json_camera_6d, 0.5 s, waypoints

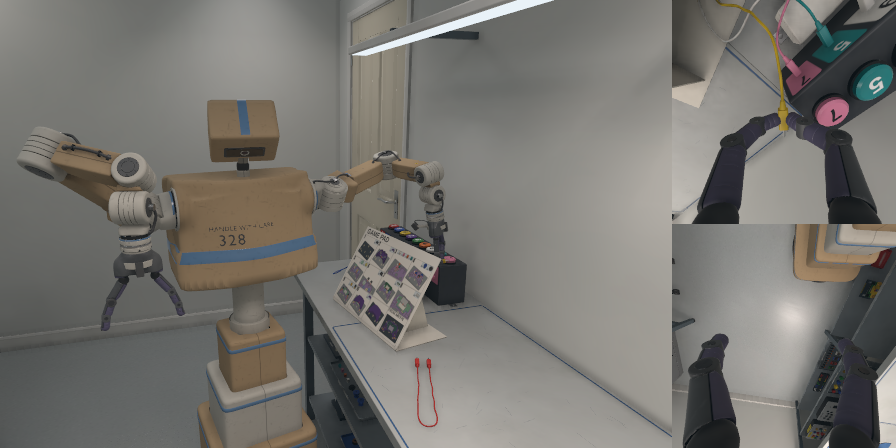R -405 195 960, 0 97 25, 89 -12 44, 126, tips 0 -74 146, 0 74 147. L 365 121 1578, 20 93 30, 40 -36 84, 3, tips 0 10 144, 0 -10 145. Base. Camera 699, 0 -97 -25
{"right": {"position": [-0.405, 0.195, 0.960], "rotation": [-0.460, -0.225, 0.859, 0.888, -0.117, 0.445], "gripper": 0.126, "thumb": [0.000, -0.074, 0.146], "index": [0.000, 0.074, 0.147]}, "left": {"position": [0.365, 0.121, 1.578], "rotation": [-0.894, 0.045, 0.446, 0.402, -0.359, 0.842], "gripper": 0.003, "thumb": [0.000, 0.010, 0.144], "index": [0.000, -0.010, 0.145]}, "base": [0.000, 0.000, 0.000]}

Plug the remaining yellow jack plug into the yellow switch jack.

{"right": {"position": [-0.405, 0.196, 0.960], "rotation": [-0.460, -0.224, 0.859, 0.888, -0.118, 0.445], "gripper": 0.126, "thumb": [0.000, -0.074, 0.146], "index": [0.000, 0.074, 0.147]}, "left": {"position": [0.278, 0.065, 1.727], "rotation": [-0.987, -0.130, -0.097, -0.029, -0.447, 0.894], "gripper": 0.000, "thumb": [0.000, -0.025, 0.119], "index": [0.000, 0.038, 0.102]}, "base": [0.000, 0.000, 0.000]}
